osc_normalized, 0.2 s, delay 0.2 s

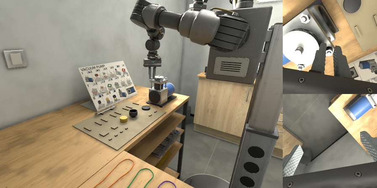R 337 -302 532, 0 0 -100, 53 85 1, 110. L 507 -7 195, 0 0 -100, 74 68 0, 15. Base. Camera -9 886 444, 53 -78 -34, -83 -56 0

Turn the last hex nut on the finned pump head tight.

[0.000, 0.000, 0.000, 0.000, 0.000, 0.000, -1.00, 0.000, 0.000, 0.000, 0.000, 0.000, 0.000, 0.72, 0.000, 0.000, 0.000]
